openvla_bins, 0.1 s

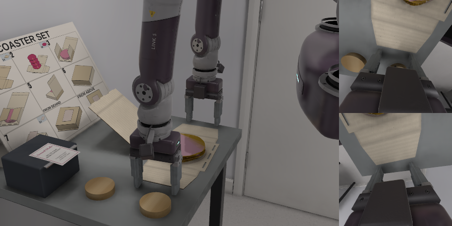R 99 16 1099, 1 92 40, -92 -15 37, 75. L -28 152 809, 1 91 42, 95 12 -29, 75. Base. Camera 1340, 0 -91 -42

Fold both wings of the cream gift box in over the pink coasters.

128 129 128 128 128 128 203 128 129 128 128 128 128 203 128 128 128
